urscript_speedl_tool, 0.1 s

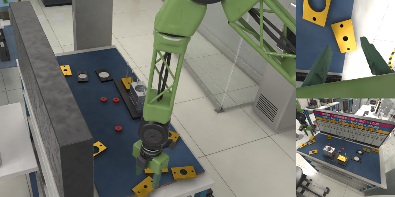R 81 910 731, 0 100 0, 73 0 -68, 62. Base. Camera 973, 6 62 79, 100 -9 0

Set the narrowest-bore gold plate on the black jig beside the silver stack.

speedl(in_tool([-0.004, 0.000, 0.096, 0.00, 0.00, 0.00]), a=5)
rq_move(102)
set_base([0.000, 0.000, 0.00])
